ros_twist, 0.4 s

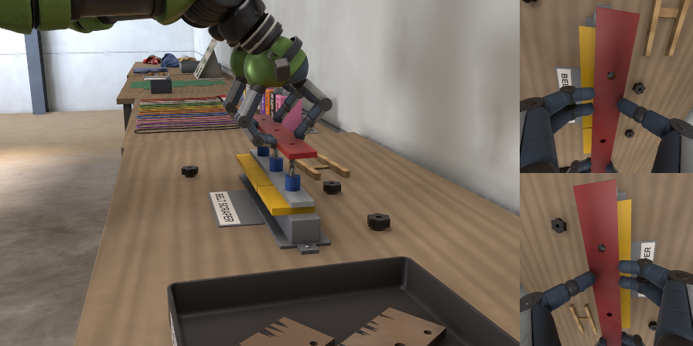R 480 -118 117, 13 -1 -99, -99 0 -13, 27, tips 0 -22 127, 12 22 130, -12 22 130. L 480 36 117, 14 -1 -99, 99 0 14, 27, tips 0 22 128, 12 -22 130, -12 -22 130. Base. Camera 307 -892 280, 16 95 -25, 98 -17 -1

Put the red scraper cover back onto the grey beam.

right_twist: {linear: {x: -0.002, y: 0.000, z: 0.001}, angular: {x: 0.00, y: 0.00, z: 0.00}}
right_gripper: {position: 0.013}
right_thumb: {thumb_x: 0.000, thumb_y: 0.000, thumb_z: 0.000}
right_index: {index_x: 0.000, index_y: 0.000, index_z: 0.000}
right_middle: {middle_x: 0.000, middle_y: 0.000, middle_z: 0.000}
left_twist: {linear: {x: -0.001, y: 0.000, z: 0.000}, angular: {x: 0.00, y: 0.00, z: 0.00}}
left_gripper: {position: 0.013}
left_thumb: {thumb_x: 0.000, thumb_y: 0.000, thumb_z: 0.000}
left_index: {index_x: 0.000, index_y: 0.000, index_z: 0.000}
left_middle: {middle_x: 0.000, middle_y: 0.000, middle_z: 0.000}
cmd_vel: {linear: {x: 0.000, y: 0.000}, angular: {z: 0.000}}
